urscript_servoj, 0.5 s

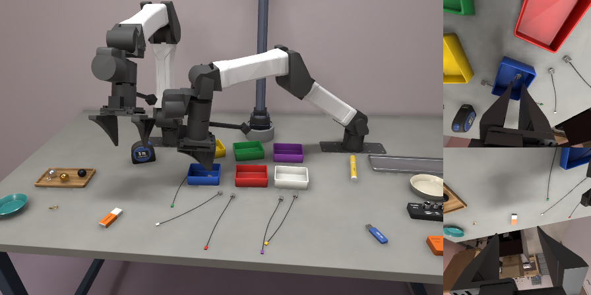R joints -5 -14 111 58 90 -1, 331 -323 952, 42 -3 -91, 6 100 -1, 75. L joints 65 54 40 75 89 -12, 269 -135 850, 5 -16 -99, 98 22 2, 19. Camera 1033 8 1361, -85 -12 -51, -12 99 -3
servoj([-0.0807, -0.2405, 1.9310, 1.0119, 1.5678, -0.0256]) # right
rq_move(0) # right
servoj([1.1339, 0.9491, 0.7066, 1.3167, 1.5498, -0.2134]) # left
rq_move(191) # left

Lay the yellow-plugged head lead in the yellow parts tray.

servoj([1.0219, 0.5740, 1.2245, 1.1391, 1.6100, -0.0212]) # left
rq_move(183) # left
